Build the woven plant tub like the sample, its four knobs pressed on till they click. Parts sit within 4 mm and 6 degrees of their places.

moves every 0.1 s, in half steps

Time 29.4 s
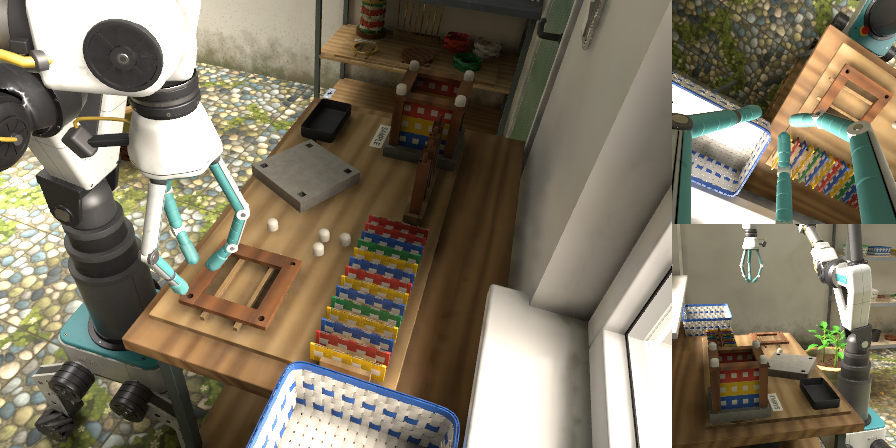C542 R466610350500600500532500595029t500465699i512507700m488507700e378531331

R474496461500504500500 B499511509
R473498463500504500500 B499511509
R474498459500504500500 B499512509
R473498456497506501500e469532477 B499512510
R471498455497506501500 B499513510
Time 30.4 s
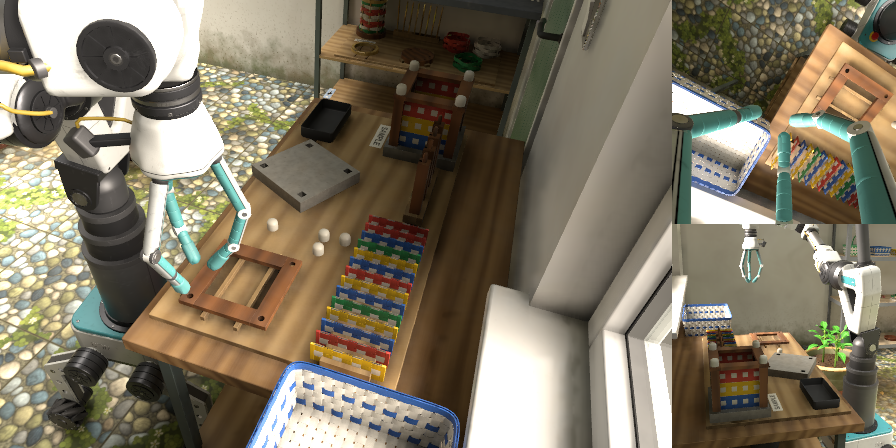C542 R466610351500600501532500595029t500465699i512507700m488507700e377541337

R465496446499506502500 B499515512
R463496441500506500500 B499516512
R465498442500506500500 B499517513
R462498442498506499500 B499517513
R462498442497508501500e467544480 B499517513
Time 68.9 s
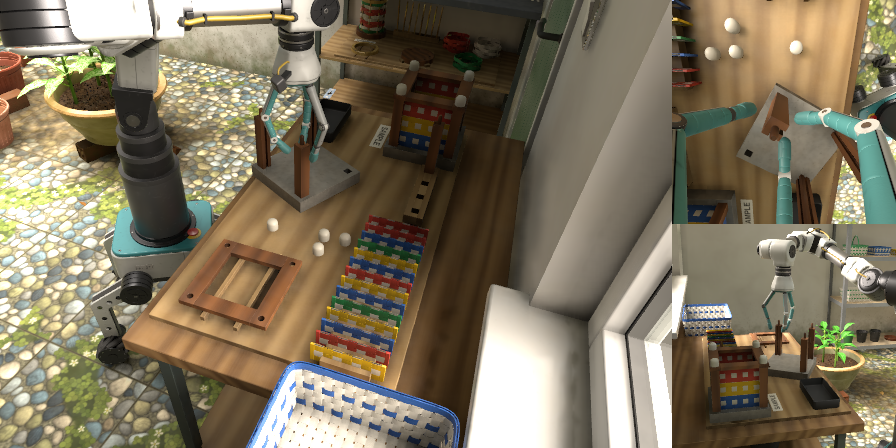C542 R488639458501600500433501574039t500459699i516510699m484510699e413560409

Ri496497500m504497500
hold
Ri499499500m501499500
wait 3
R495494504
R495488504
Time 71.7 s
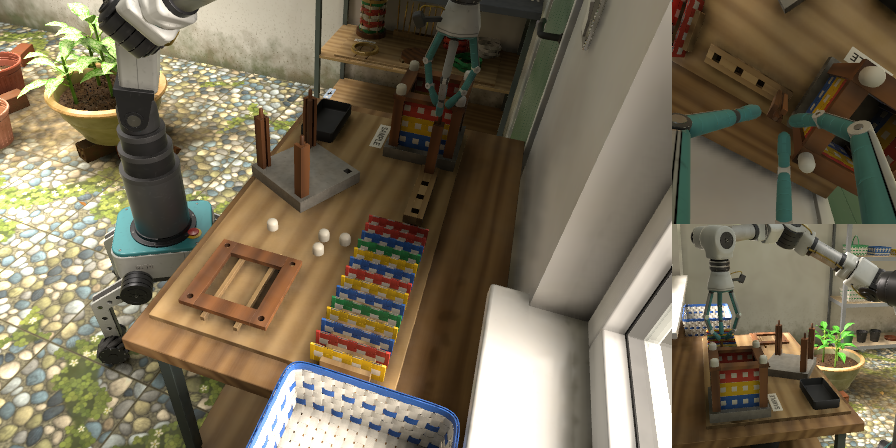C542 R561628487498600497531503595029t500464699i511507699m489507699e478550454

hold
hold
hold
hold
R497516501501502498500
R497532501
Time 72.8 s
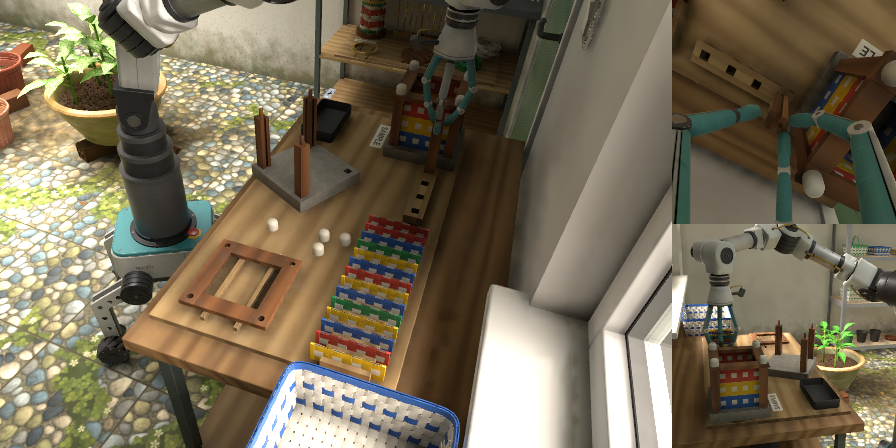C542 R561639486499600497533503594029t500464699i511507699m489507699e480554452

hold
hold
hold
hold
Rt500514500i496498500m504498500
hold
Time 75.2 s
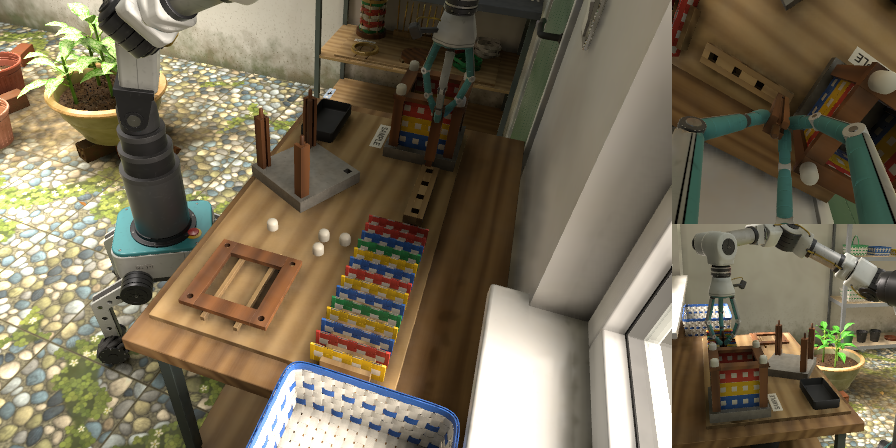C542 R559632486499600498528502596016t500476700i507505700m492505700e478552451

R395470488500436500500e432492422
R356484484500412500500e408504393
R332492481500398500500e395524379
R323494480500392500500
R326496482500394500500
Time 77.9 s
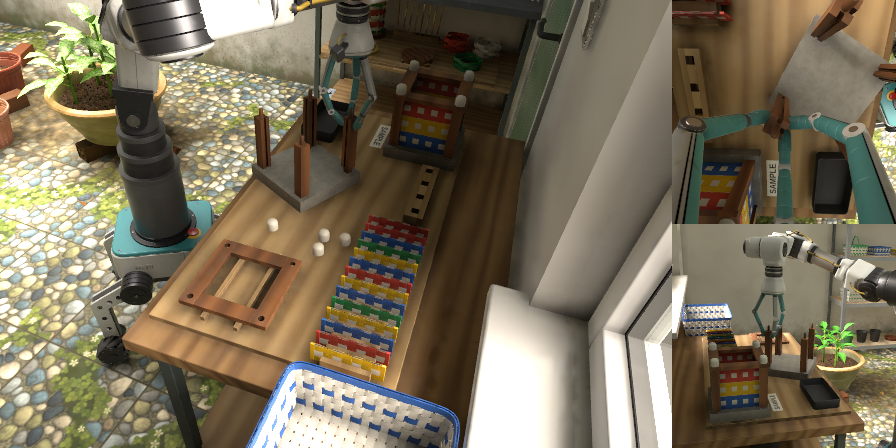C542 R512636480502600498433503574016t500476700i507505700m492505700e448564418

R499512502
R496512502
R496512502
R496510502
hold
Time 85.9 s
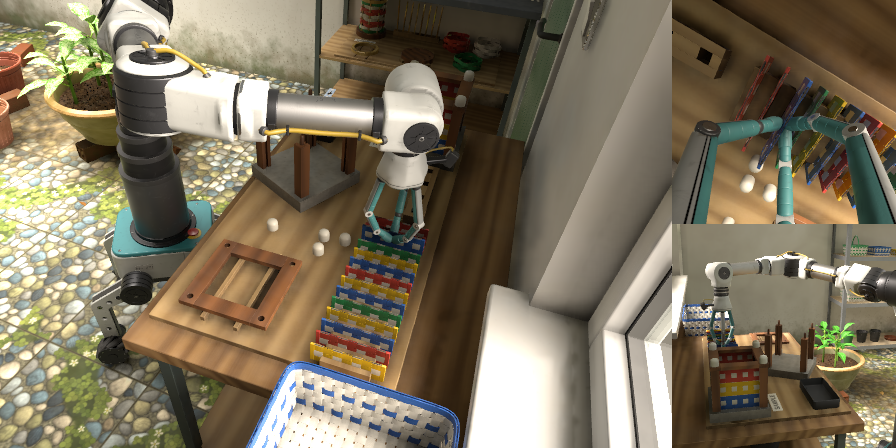C542 R533661421502600506467506406000t500492699i505504698m496504699e442585409

R480436525500490500500
R464426548498480499500i487490494m513488493
R444410574498468499500
R427396594498460499500
R417384607497454501500
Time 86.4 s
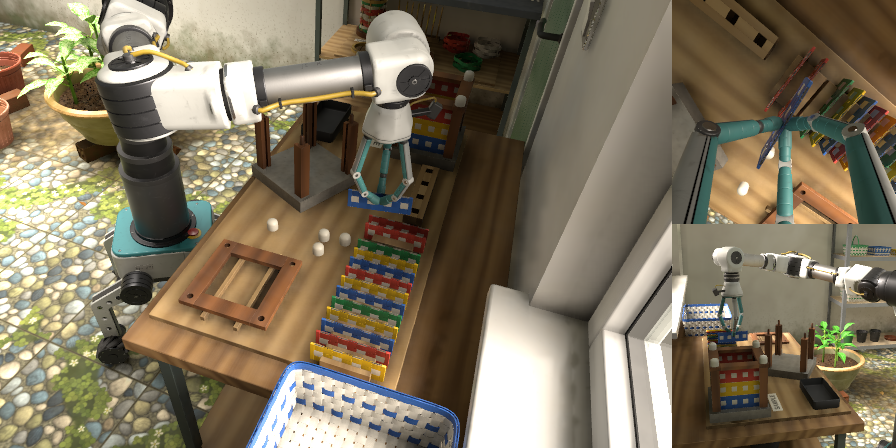C542 R525645432502600505484506401000t500492699i505504698m496504699e438586407

R411380614497450501500
R411378617497450501500
R408386622499448502500
R403400626499446502500i488490494m513487493e508468507
R397426634498442503500
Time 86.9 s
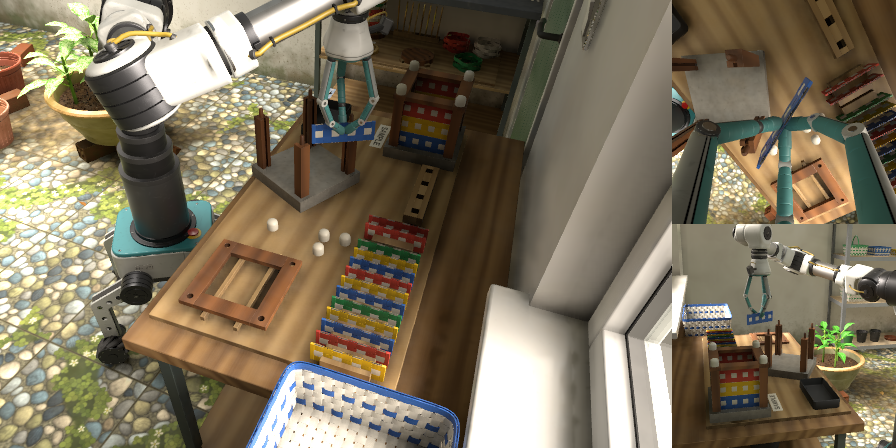C542 R507623456501600504519503402000t500492699i505504698m496503699e436582407

R391456643499438502500
R389480646499436502500
R391494647501436503500
R399498633501442503500
R415500615501452503500m512487493
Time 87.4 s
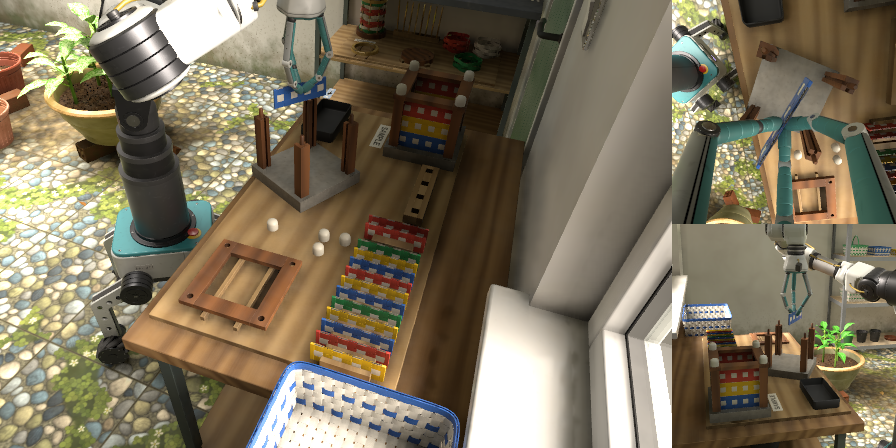C542 R486619482499600502557502418000t500492699i505503698m496503699e439573410

R436504583501464503500
R463512550
R481514524i486492494m515490493
hold
hold
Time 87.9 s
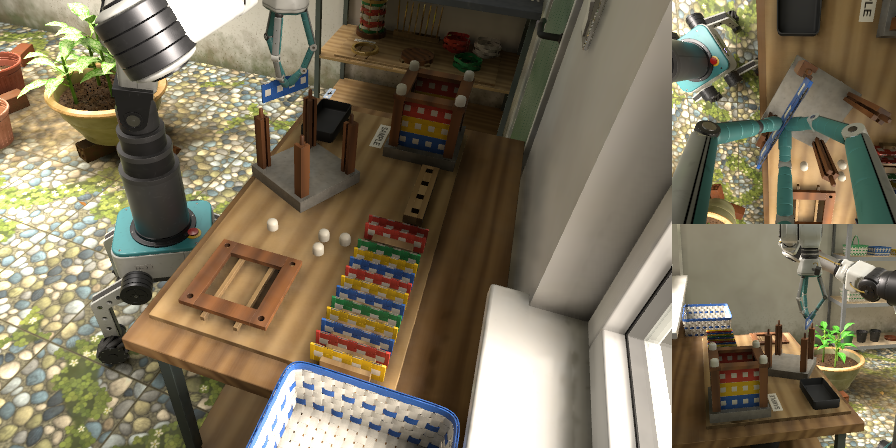C542 R480621490498600501567503426000t500492699i505504698m496504699e441568413

R499500502503500499500
hold
hold
R499498502500500500500
hold
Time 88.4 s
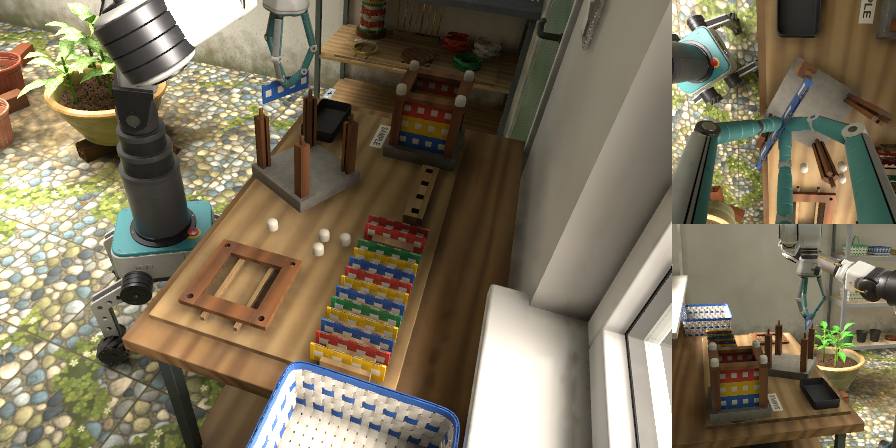C542 R480622490498600503567503426000t500492699i505504698m496504699e441568412

R499500502
R499504502
R499508502
R496510502
R496510502
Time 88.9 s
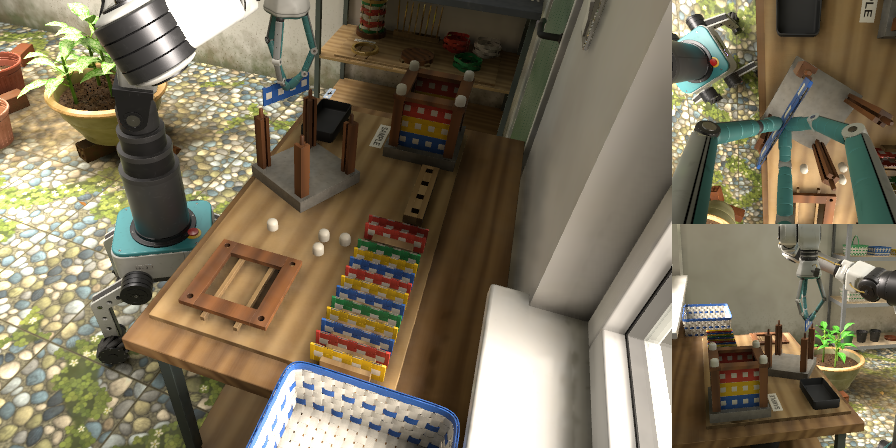C542 R480623490498600502567503426000t500492699i505504698m496504699e441569412

R496510502
R499512502
R499512502
R497512501
R496510502
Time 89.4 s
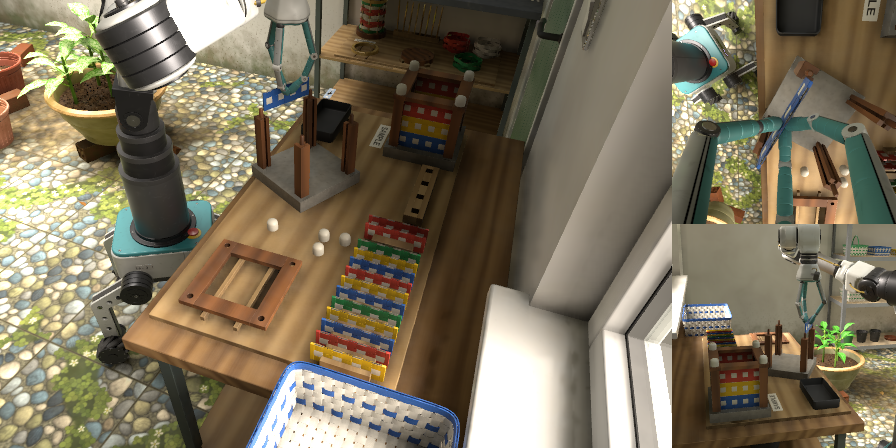C542 R480626490498600502567503426000t500492699i505504698m496504699e441570412

R496510502
R498510503
R499512502
R499512502
R499512502
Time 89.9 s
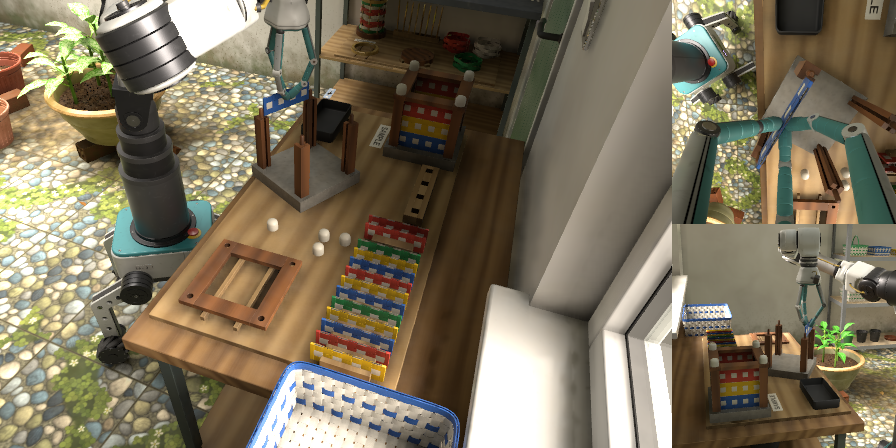C542 R480629490498600502567503426000t500492699i505504698m496504699e441571412

R496510502
R496506502m515488492
hold
hold
hold
R499526502e501528494
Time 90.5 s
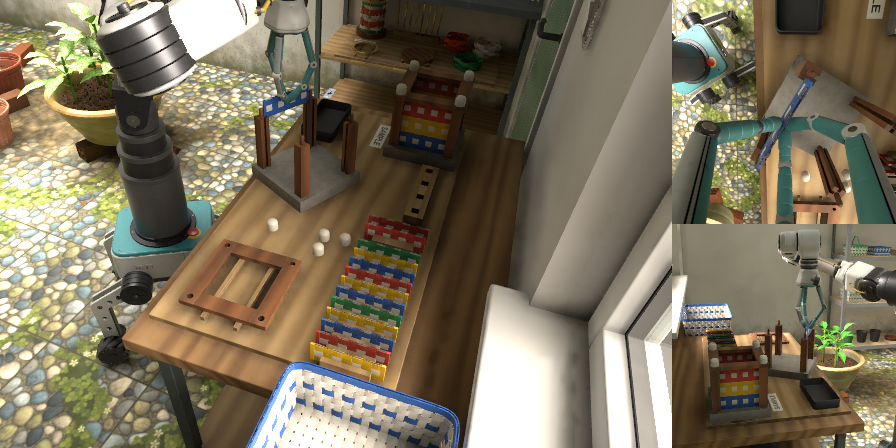C542 R480630491498600502567503426000t500492699i505504698m496504699e441572411

R499556502
R499592502
R499612502
R496616502
R496608502
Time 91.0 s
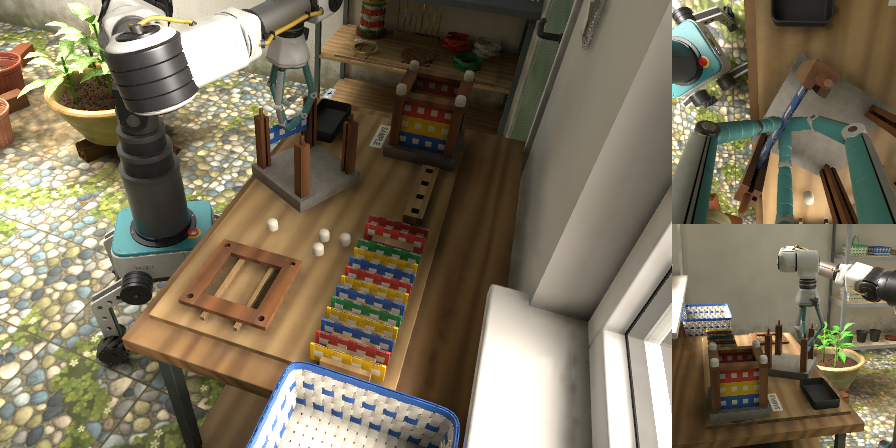C542 R480649490497600502567503426000t500492699i505504698m496504699e442578410

R496584502
R496558502
R497530501501500498500
hold
R499502502
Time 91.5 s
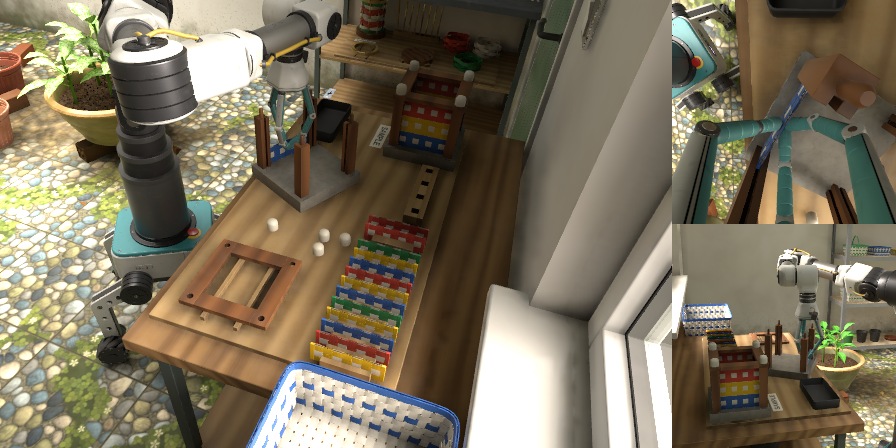C542 R480659490498600503567504426000t500492699i505504698m496504699e442582409

hold
hold
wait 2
Rt500510496i490493495m511491494
Rt500503499i496498499m504497499
Rt500499500i501500500m499500500
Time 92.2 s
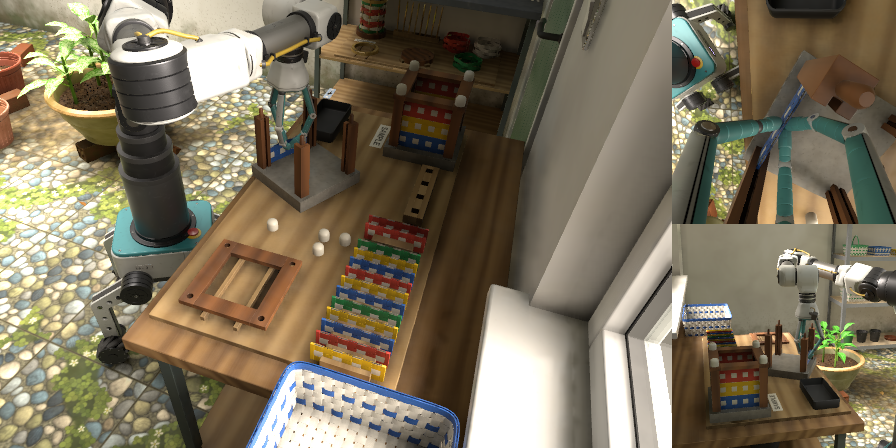C542 R480659490498600503567503426002t500491699i505504698m496504699e442582409

Rt500499500i501501500m499501500
Rt500499500i502501500m498501500
Rt500498500i502501500m498501500
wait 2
R496496502i502501500m496501500
R496484502i502501501
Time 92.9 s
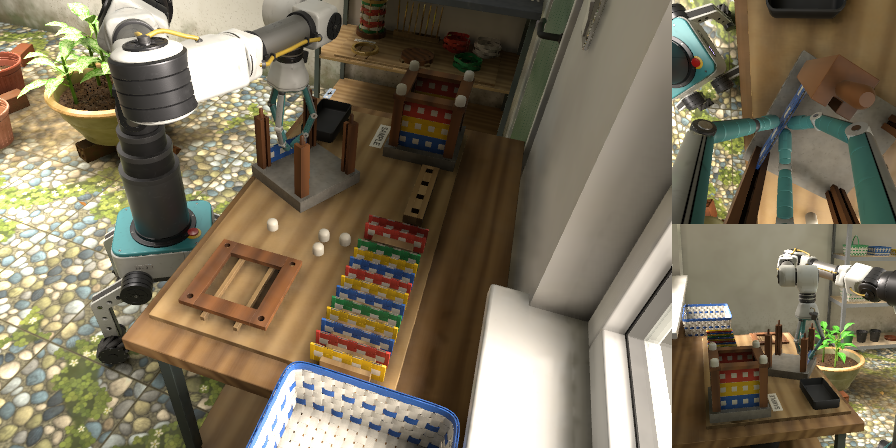C542 R480659490498600503567503426009t500488699i508506698m492506699e442582409

R497468501i503501501
R499440502t500499500
R499416502m499500500
R503394495500502500500
R509384482500508500500
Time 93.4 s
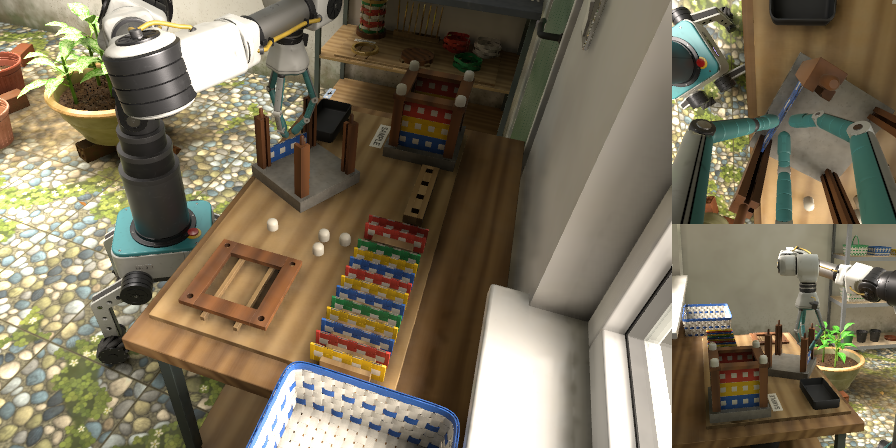C542 R481648490498600503567503426013t500487699i511507699m489506699e441579410

R527394446499520502500
R545410408497532501500
R562428376497544501500
R571440358497550501500
R575462351497552501500
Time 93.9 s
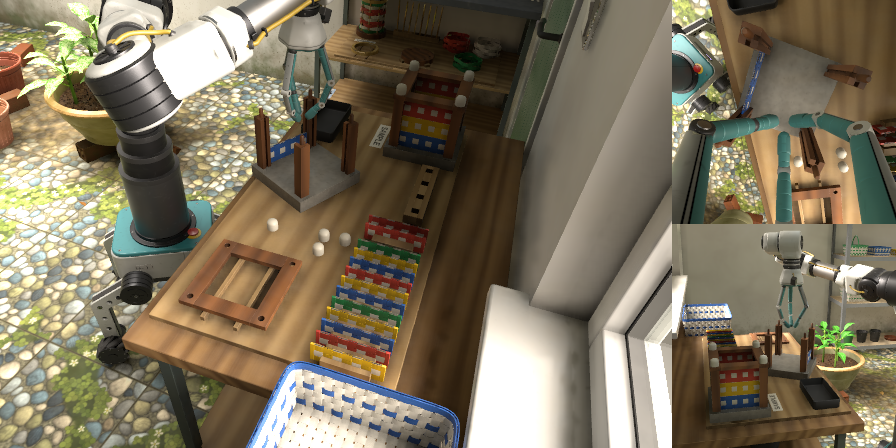C542 R490630473498600503550503413013t500487699i511507699m489506699e436584407

R576488350496552500500
R575522351496552500500
R574550353496552500500
R573568355496552500500
R573576355496552500500
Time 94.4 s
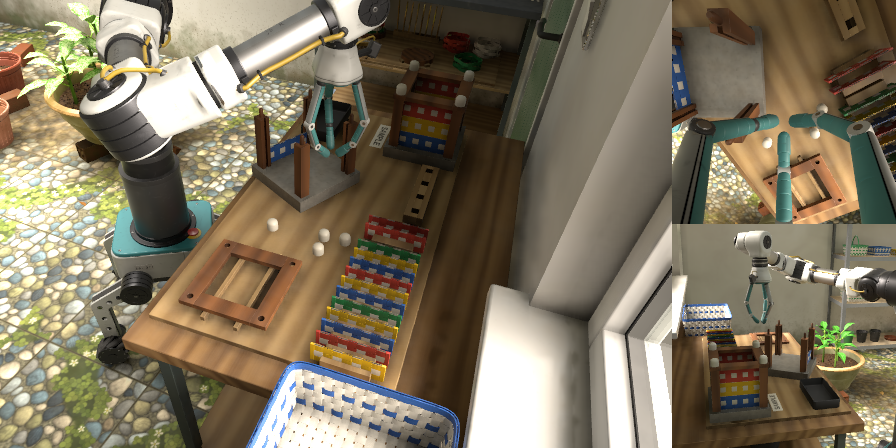C542 R504632447498600503520503402013t500487699i511507699m489506699e432594405

R574578353494552499500
R573578355494552499500
R571576358494550499500
R568570366495546497500
R558560383495540497500e527464509
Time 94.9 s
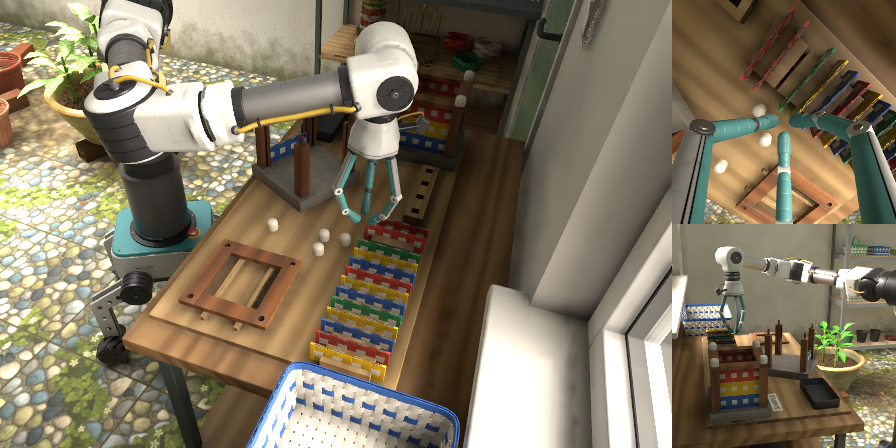C542 R520649416498600502482502402013t500487699i511507699m489506699e434593405

R548550405495532497500e532468510
R530538439495522497500
R516528470
R503516490
hold
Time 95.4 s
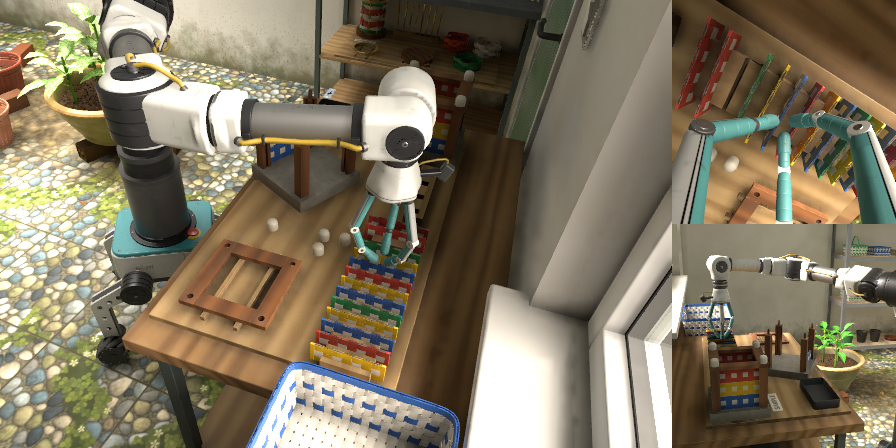C542 R527657404499600500468500405013t500487699i511507699m489506699e437589407

R497502501
hold
hold
R496512502507500497500
R497528501512500496500
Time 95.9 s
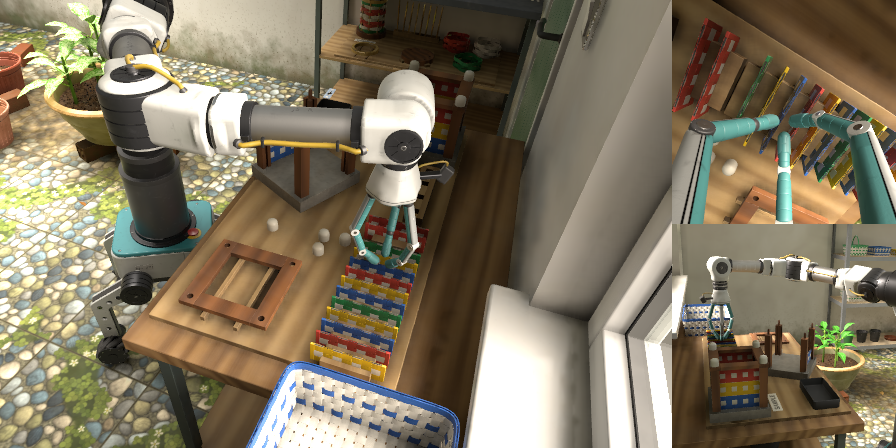C542 R527659403501600501468501405013t500487699i511507699m489506699e437590407

R496542500512500496500
R496542500
R496528502
hold
R495502504
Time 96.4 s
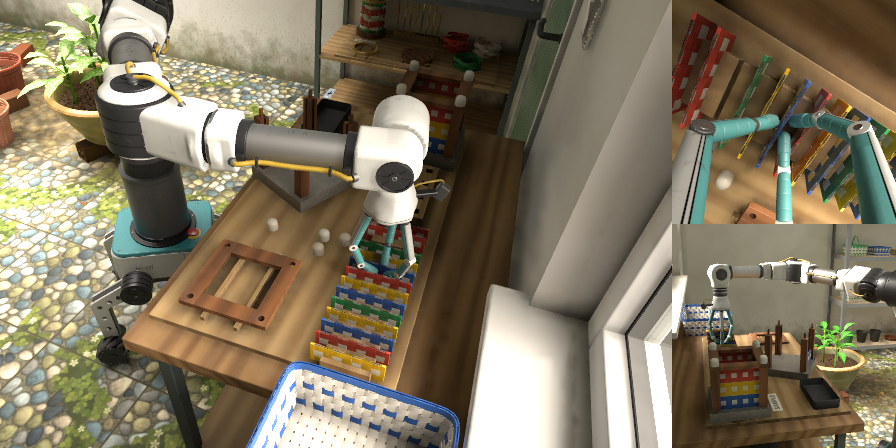C542 R528665403502600506468506406013t500487699i511507699m489506699e436593406

hold
hold
hold
R496496502
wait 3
R495496504t500504500i496497500m504498500
hold
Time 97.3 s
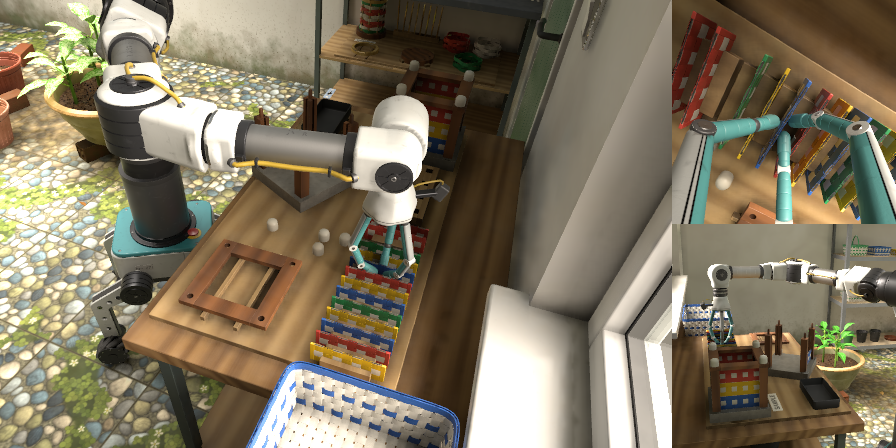C542 R527665404502600506468506406009t500489699i509505700m491505699e436593406

Rt500504500i496497500m504498500
Rt500499500i496497500m504498500
Ri500500499m504497500
Rm504497500
Rt500502500i497498499m502498499
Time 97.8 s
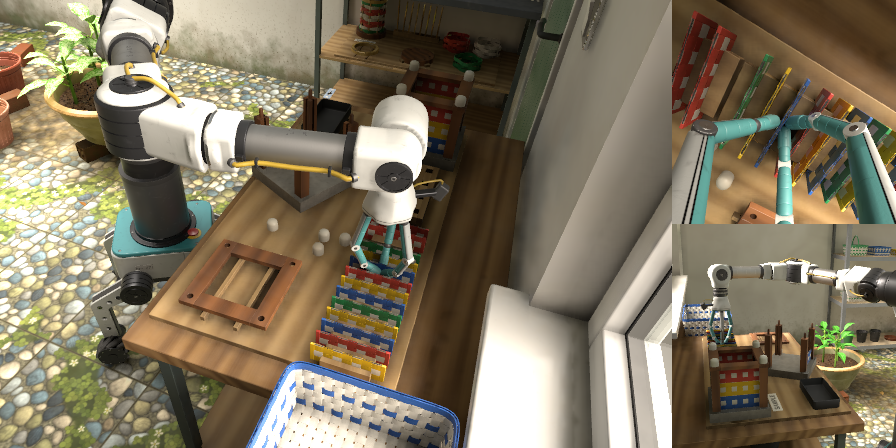C542 R527665404502600506468506406005t500488699i508504699m495503700e435593406

Rt500508498i489494497m508495496
R496496502t500513496i483490494m514491493
Rt500514495i483490492m516490492
R496488502t500514495i483490492m517490492
R496478502
